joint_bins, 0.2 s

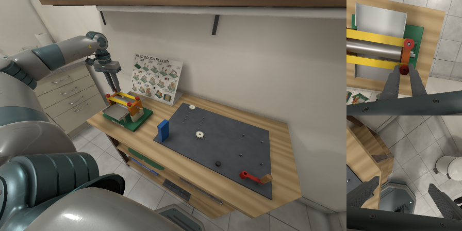R joints 72 80 -49 127 -78 110 -88, 405 -444 185, 0 0 -100, -69 -72 0, 128. L joints 125 80 -118 87 -85 96 -156, 503 656 160, 0 0 -100, -31 95 0, 22. Torso joints 617. Base. Head 29 44. Camera 126 40 546, 63 35 -70, 49 -87 0

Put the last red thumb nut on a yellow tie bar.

128 128 128 128 128 128 128 255 131 128 124 128 129 127 128 0 128 128 128 128 128 128
